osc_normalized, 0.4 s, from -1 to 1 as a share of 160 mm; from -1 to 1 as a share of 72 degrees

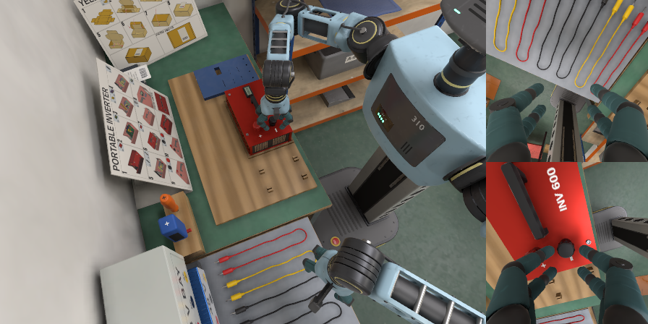R 343 -231 113, 0 0 -100, -95 31 0, 34, tips 18 -25 131, 19 25 131, -19 24 131, -19 -24 131. L 419 242 183, 0 0 -100, 43 -90 0, 66, tips 18 41 131, 19 -41 131, -19 -41 131, -19 41 131. Base. Camera 578 235 896, -10 -43 -90, -93 36 -6

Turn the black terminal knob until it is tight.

[0.020, 0.060, 0.211, 0.000, 0.000, 0.000, 0.28, 0.000, -0.020, 0.000, 0.000, 0.016, 0.000, 0.000, 0.025, 0.001, 0.000, -0.026, 0.002, 0.000, 0.000, 0.000, 0.000, 0.000, 0.000, -0.19, 0.000, 0.000, 0.000, 0.000, 0.000, 0.000, 0.000, 0.000, 0.000, 0.000, 0.000, 0.000, 0.000, 0.000, 0.000]
